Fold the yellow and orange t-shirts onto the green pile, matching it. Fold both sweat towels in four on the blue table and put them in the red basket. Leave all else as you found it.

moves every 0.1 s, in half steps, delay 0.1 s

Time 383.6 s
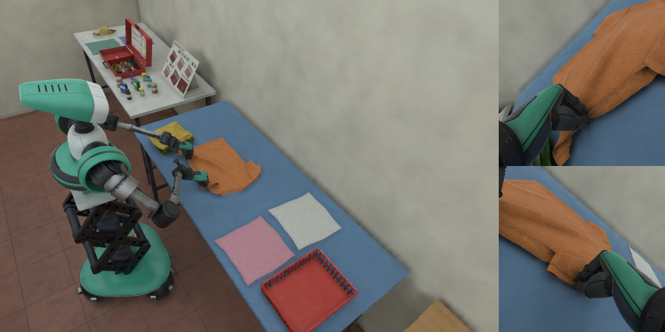C544 R457843559511599508585486551000t514540626i522549625m504548626r487547622l473549609e429782459 L430842611508600504412509454000t514462626i521448626m504449626r487451622l472450609e321784616

Rt502517493i498491496m500495497 Lt504464483i498519492m501509495
Rt504531485i497482492m501491495 L499506502t506456475i497524488m501512494
Rt506540475i496476487m501488493
Rt507538477
Rt507535478 Li497524488
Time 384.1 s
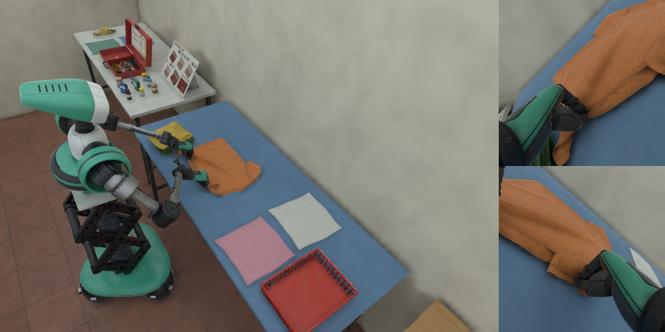C544 R457843559512599508585486551000t514547623i522549625m505547625r487547622l473549609e429782459 L430843611508600504412509454000t514459625i522448626m505449626r487453622l472452609e321784616

Ri496477488
R499500498 L500500500
R499490496498500501500 L500490500
R499480496 L500480500
R497472497498500501500 L499472498499498502500
R495474495 L500468494
R496474493497500503500 L502466494499500502500
